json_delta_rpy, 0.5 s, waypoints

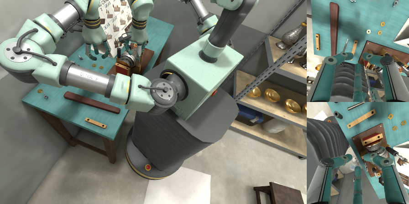R 330 45 1026, 1 -1 -100, 87 -50 1, 34, tips 0 -25 146, 22 12 146, -22 12 146. L 422 197 1025, 1 -3 -100, 95 -30 2, 27, tips 0 21 146, 18 -11 146, -19 -11 146. Base. Camera -83 478 1522, 27 -50 -83, -71 -68 18

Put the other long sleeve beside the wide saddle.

{"right": {"position": {"x": -51.4, "y": 122.8, "z": -15.7}, "rotation": {"roll": 0.5, "pitch": 0.1, "yaw": 13.2}, "thumb": {"thumb_x": 0.0, "thumb_y": -0.8, "thumb_z": 0.3}, "index": {"index_x": 0.5, "index_y": -0.2, "index_z": 0.1}, "middle": {"middle_x": 0.0, "middle_y": -0.1, "middle_z": 0.1}}, "left": {"position": {"x": -16.3, "y": 53.6, "z": 4.0}, "rotation": {"roll": 0.6, "pitch": 0.3, "yaw": 0.0}, "thumb": {"thumb_x": 0.0, "thumb_y": -0.4, "thumb_z": 0.0}, "index": {"index_x": -0.3, "index_y": -0.2, "index_z": 0.0}, "middle": {"middle_x": -0.1, "middle_y": -0.1, "middle_z": 0.0}}, "base": {"forward": -0.1, "left": 0.1, "turn_left": 0.0}}
